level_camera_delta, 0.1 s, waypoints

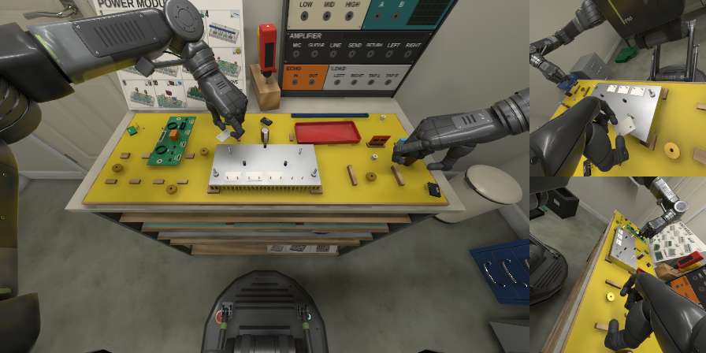R 326 318 228, 0 100 0, -97 0 23, 29, tips 16 17 107, 16 77 108, 6 43 74, -10 40 66, -22 39 59. L -93 329 342, -1 100 0, -77 -1 64, 12, tips 18 -28 107, 18 -65 108, 6 -45 62, -10 -43 56, -22 -42 51. Base. Head 0 45. Camera 410, 0 84 54, 100 0 0

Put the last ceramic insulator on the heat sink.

R574508498500499499499t500499501i500501500m500500500r500500500l501501500 L536497475501440499488t500494497i501507497m500501501r500500500l501501501 B500500500 E496498
